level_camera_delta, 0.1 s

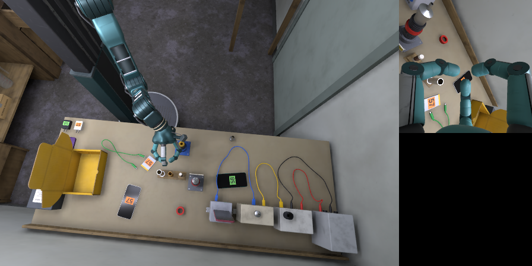R -125 812 122, 3 53 -85, -85 -43 -30, 22, tips 0 -19 137, 17 10 136, -16 9 136. Base. Camera 1072, 1 95 30, 100 -1 0

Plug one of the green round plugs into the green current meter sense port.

R502501500500500500501t500500500i501500500m500500500 B469500498
